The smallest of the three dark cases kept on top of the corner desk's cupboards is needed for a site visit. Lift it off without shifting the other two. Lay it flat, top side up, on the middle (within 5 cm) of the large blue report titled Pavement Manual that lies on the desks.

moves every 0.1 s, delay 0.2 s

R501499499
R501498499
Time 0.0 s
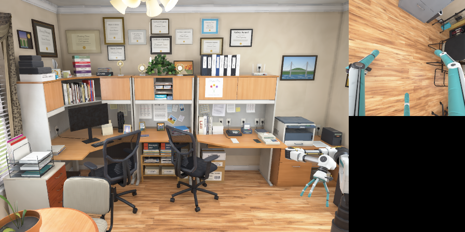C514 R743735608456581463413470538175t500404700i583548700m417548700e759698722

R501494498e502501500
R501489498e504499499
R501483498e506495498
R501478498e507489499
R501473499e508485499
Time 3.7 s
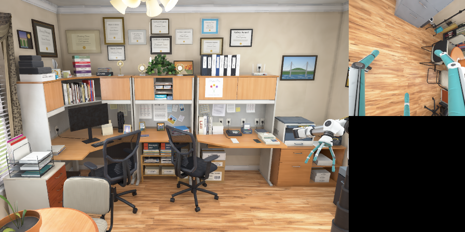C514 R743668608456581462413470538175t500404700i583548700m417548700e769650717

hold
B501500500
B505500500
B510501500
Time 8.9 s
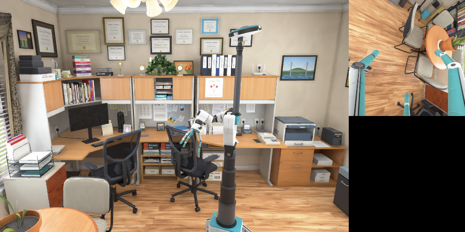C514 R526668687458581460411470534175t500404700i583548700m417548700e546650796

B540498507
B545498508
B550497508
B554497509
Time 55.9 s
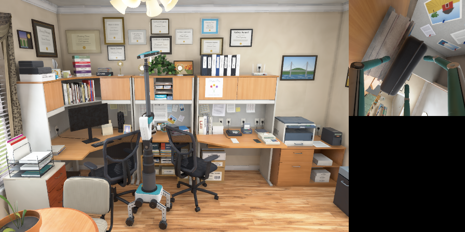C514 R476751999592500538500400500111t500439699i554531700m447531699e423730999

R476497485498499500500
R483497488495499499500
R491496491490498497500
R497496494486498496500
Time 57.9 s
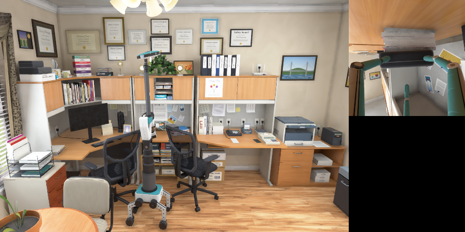C514 R470747999586520546469449580111t500439699i554531700m446531699e426741987

R529498513499500500500
R530498513
R529499514
R529499513
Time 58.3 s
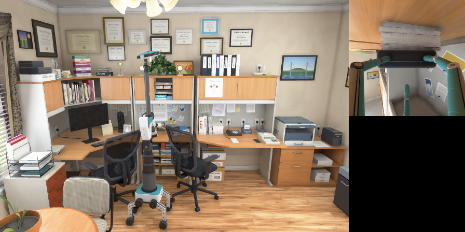C514 R478747999586521546469451581111t500438699i554531700m447531699e429738990

R529498514
R529498513
R530498514
R529498513i499500500
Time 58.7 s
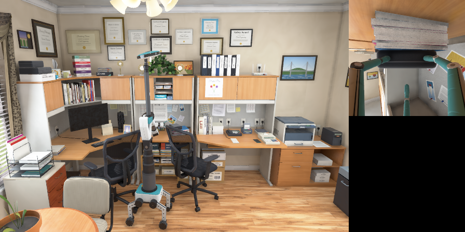C514 R488747999587521545469451582111t500438699i554530700m447531699e433734994

R525498511
R520498508
R512498504
R506498501
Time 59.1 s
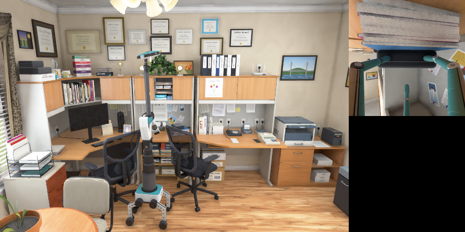C514 R496747999587521545469451582111t500438699i553531700m447531699e437730998

hold
R501498499
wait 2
R495496496t500501500
R489494493
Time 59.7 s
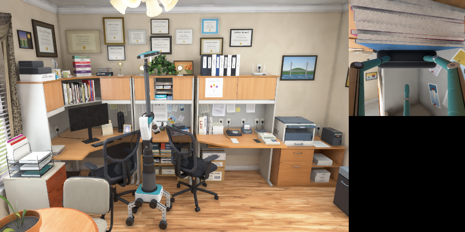C514 R498747999586521545469451582111t500438699i553530700m447531699e437729999

R480491488
R473487484
R467482481
R465475481
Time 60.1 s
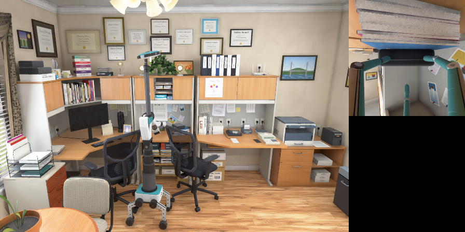C514 R493745999586521546469451581110t500439699i553531700m447531699e436732996

R467467481
R470460483
R476459485
R481462488
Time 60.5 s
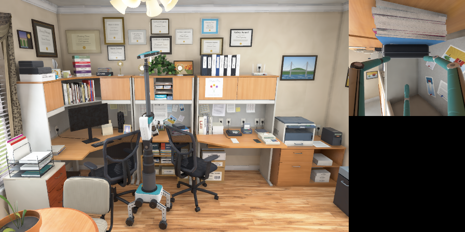C514 R482737999586522546469451581110t500439699i553531700m446531699e431736992

R486471491
R490479494
R495487496
hold
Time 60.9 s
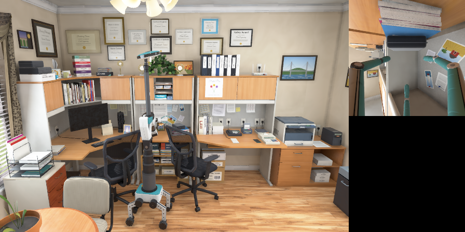C514 R476726999586522546469451581110t500439699i553531700m446531699e429736993

R500496498
hold
hold
hold
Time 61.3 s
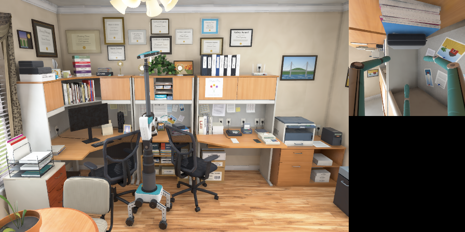C514 R475725999586521546469451581110t500439699i553531700m447531699e428736993

hold
hold
hold
hold
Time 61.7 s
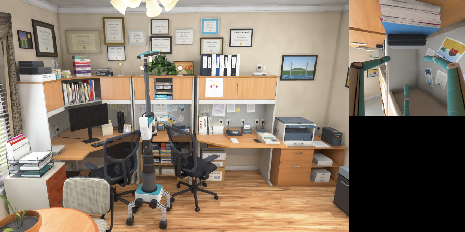C514 R475725999586521546469451581110t500439699i553531700m447531699e428736993

hold
hold
hold
hold
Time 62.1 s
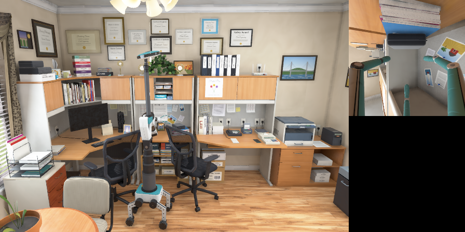C514 R475725999586521546469451581110t500439699i553531700m447531699e428736993

done
